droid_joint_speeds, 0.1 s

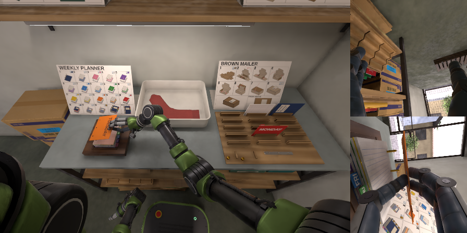R joints -41 31 72 41 -81 -59, 462 365 920, -22 97 -7, 1 7 100, 0, tips 0 -7 144, 12 5 146, -12 5 146. L joints 2 -22 69 -42 -88 -1, 159 366 460, 9 49 -87, -89 44 16, 126, tips 0 75 145, 12 -74 147, -12 -74 147. Torso joints 524. Base. Head 6 53. Camera 106 9 1522, 60 6 -80, 10 -100 0

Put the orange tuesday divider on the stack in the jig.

[-0.03, -0.01, -0.09, -0.13, 0.11, -0.10, 1.00, 0.000, 0.000, 0.000, 0.000, 0.000, 0.000, 0.000, 0.000, 0.000, 0.00, 0.00, 0.00, 0.00, 0.00, 0.00, 0.00, 0.000, 0.000, 0.000, 0.000, 0.000, 0.000, 0.000, 0.000, 0.000, 0.000, 0.000, 0.000, 0.00, 0.00, 0.00]
